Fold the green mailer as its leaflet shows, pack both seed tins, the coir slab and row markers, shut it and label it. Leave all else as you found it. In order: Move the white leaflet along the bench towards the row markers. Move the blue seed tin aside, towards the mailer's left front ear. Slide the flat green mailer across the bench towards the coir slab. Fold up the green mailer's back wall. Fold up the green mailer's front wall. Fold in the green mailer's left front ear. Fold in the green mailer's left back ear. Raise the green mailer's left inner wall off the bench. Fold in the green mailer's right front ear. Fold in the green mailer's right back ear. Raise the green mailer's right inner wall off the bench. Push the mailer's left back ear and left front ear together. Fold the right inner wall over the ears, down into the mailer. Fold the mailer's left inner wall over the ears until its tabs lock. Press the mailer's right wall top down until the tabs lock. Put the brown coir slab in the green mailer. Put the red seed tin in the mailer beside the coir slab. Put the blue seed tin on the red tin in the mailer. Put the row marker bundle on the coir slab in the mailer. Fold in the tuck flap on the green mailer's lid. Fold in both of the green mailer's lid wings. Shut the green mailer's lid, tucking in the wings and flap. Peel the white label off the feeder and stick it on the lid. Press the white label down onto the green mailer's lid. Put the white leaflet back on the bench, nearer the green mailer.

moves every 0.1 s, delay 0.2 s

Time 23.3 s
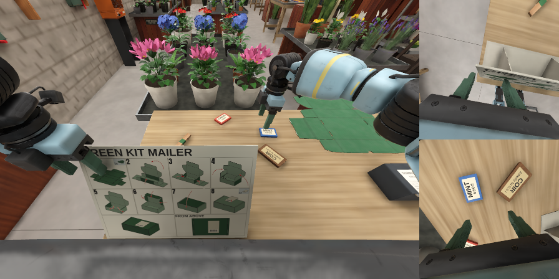C549 R560604364496600493496492400081e592538298 L430572290500600500600500499060e362538259 E500550

R515510510
hold
hold
hold
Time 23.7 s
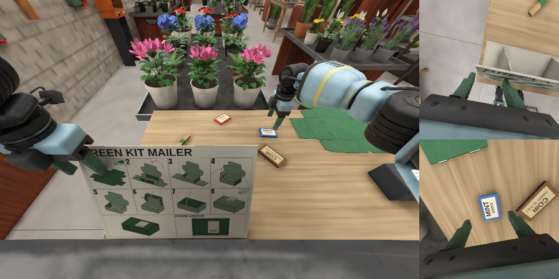C549 R573612371500600499496499400081e592543298 L430572290500600500600500499060e362538259 E500550

hold
hold
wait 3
R500500499502486498504
R500500499503471497508
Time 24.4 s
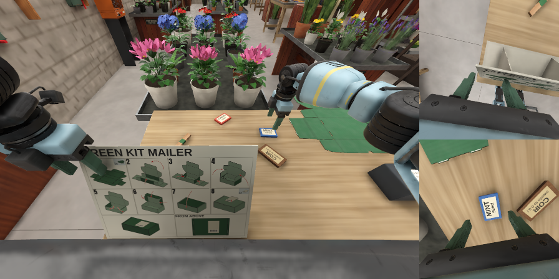C549 R573612371500600500496500400081e592543298 L430572290500600500600500499060e362538259 E500550

R501499499503467497500
R501499499503467497504
R501499499503467497500
R501500499503467497505
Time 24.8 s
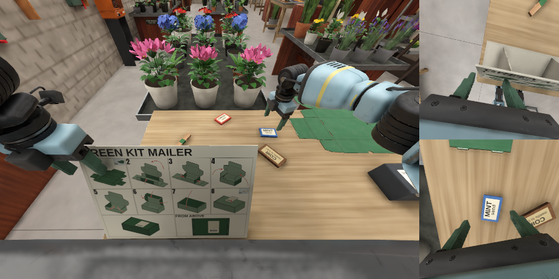C549 R573612371503600504536503407093e595542297 L430572290500600500600500499060e362538259 E500550

R500500499502467497500
R501500499502467496504
R500499499503467497500
R500499499503467497504
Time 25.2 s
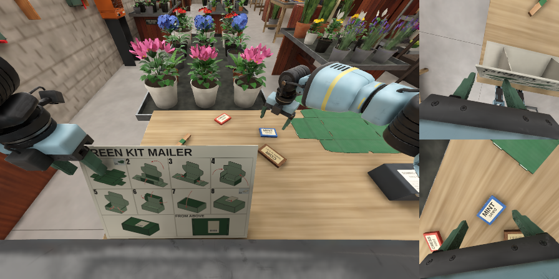C549 R573612370504599510577503437102e599542295 L430572290500600500600500499060e362538259 E500550

R500499499503467497500e510496494
R500500499503469497500
R500500499501481498500
R500500500
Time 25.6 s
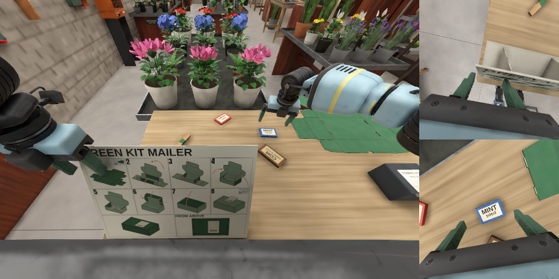C549 R573611370502599517598501482106e603541292 L430572290500600500600500499060e362538259 E500550

hold
R500500500500500500500
R500502499
R500513498
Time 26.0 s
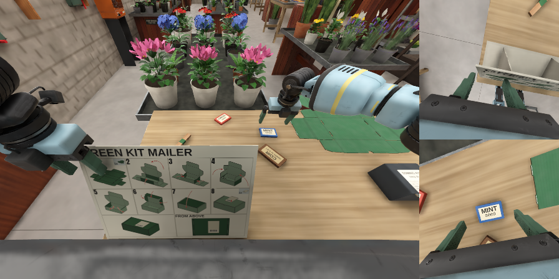C549 R573611370501598517600500493106e605541292 L430572290500600500600500499060e362538259 E500550

R500525497500501500497
R500530497
R500527498500501500496
R500521499
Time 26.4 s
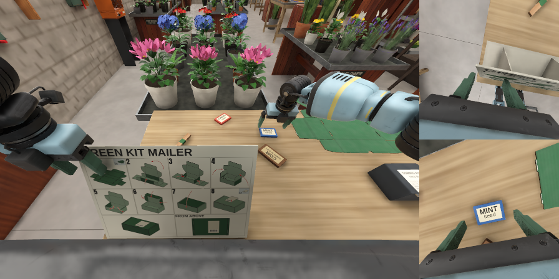C549 R573618369502598517600500493103e605543292 L430572290500600500600500499060e362538259 E500550

R500514500
R500507500
hold
hold
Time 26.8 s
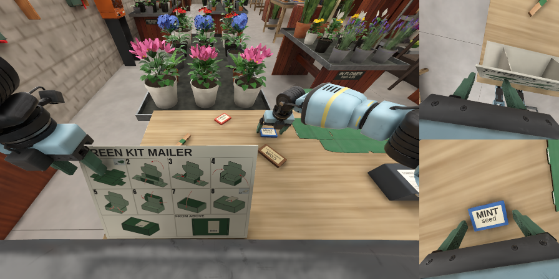C549 R573627368502598517600500492100e603548292 L430572290500600500600500499060e362538259 E500550

R500500500
R500500500500500500460
R500500500500500500460
R500500500500500500460
R500500500500500500460
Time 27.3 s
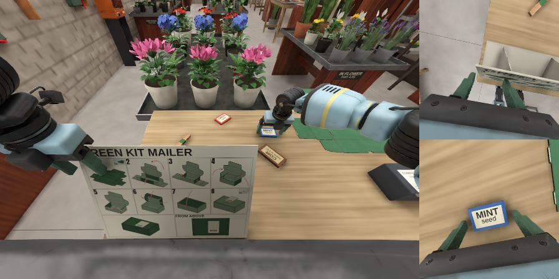C549 R573627368502598517600500492092e603548292 L430572290500600500600500499060e362538259 E500550

R500500500500500500490
R500500500500500500490
R500498500500500500490
R500484500
R500469500
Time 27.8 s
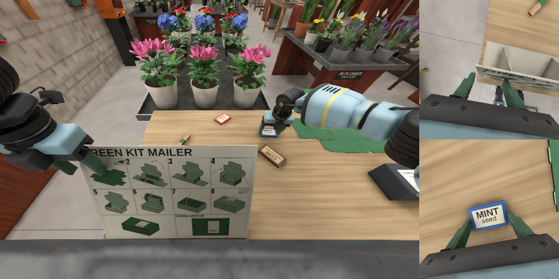C549 R573627368502598517600500492079e603548292 L430572290500600500600500499060e362538259 E500550

R500461500
R500462499
R500476500
R500492500
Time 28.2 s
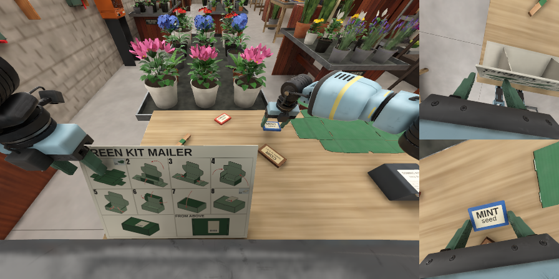C549 R573613368502598518600500492079e605543291 L430572290500600500600500499060e362538259 E500550

hold
hold
R509501483500501500500e518493487
R520503464500502500500
R528504451500503501500
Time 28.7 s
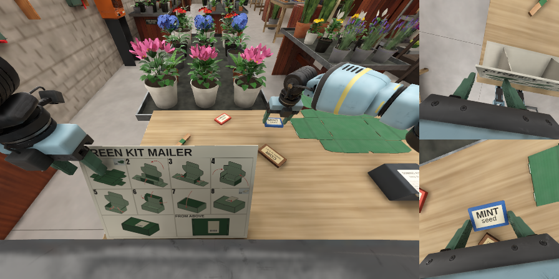C549 R573609368502598517600500492079e606540291 L430572290500600500600500499060e362538259 E500550

R530505446500504501500
R530505444500505500500
R530505443499505499500
R531505444499504500500
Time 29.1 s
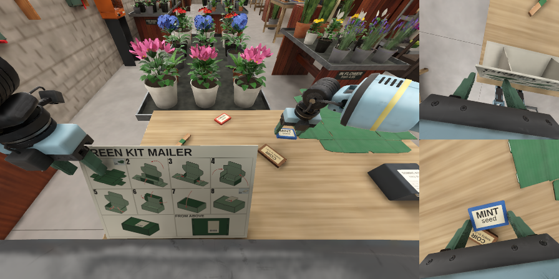C549 R584611349502598518599501488079e624538276 L430572290500600500600500499060e362538259 E500550

R530506446499504500500
R524512456499503500500
R517518469499502500500
R509525484e504504489
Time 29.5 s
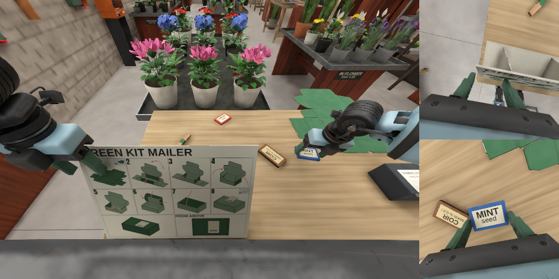C549 R597613324503598518598500481079e639540254 L430572290500600500600500499060e362538259 E500550

R503529495e500503501
R500524501
R500517500
hold
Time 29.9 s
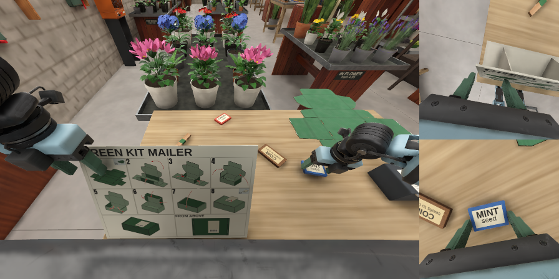C549 R601623315503599517598500479079e641542247 L430572290500600500600500499060e362538259 E500550

R501503499
hold
hold
R500504499500501500515 L502486492
R501501499 L503470483
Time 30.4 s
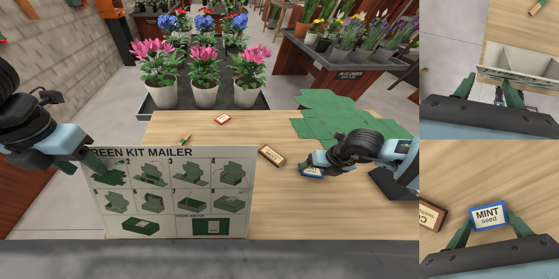C549 R601627316503598517598500479079e641543248 L430572290500600500600500499060e362538259 E500550

R501487500 L501460476
R500471502500500500494e501497496 L499458473e500480496
R499466506500499500500e501491498 L498463476499500500500e501481496
R498471514500498500479 L499472481e501487498
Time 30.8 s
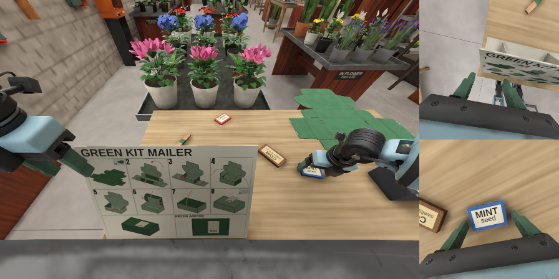C549 R601625315504598517598500479094e641543247 L430561284500600501600500499060e362533259 E500550

R497484530500497500500 L500485490e502492500
R496498544500495500468
R495506555500494500500
R495508561500494500463
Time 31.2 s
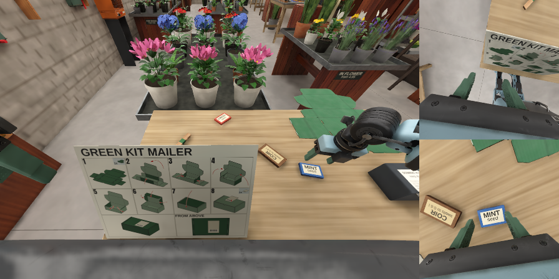C549 R601613323503598517598500481067e640539251 L430549276500600500600500499060e362527258 E500550

R494506563500494500500
R494506561501494500472
R495506552501494500500e465507537
R497505540501495500500e469506530
